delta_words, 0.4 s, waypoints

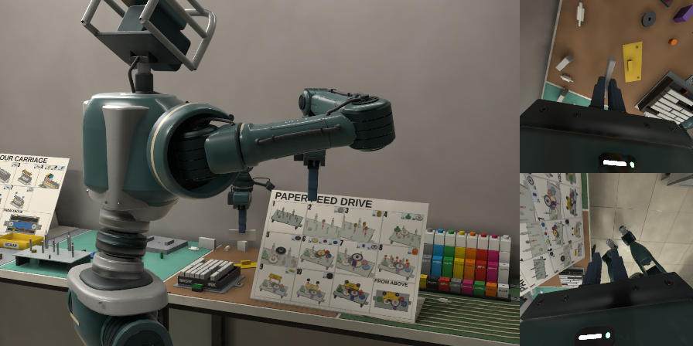R 123 293 1461, -1 100 -1, -6 -1 -100, 19. L -47 507 1980, 0 100 1, -8 1 -100, 8. Base. Camera 1408, 0 17 99, 100 -1 0

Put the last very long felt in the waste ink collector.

R right 0 L left 29 up 4 near 98 tipnear 1 ccw 30 close 8 B500500500
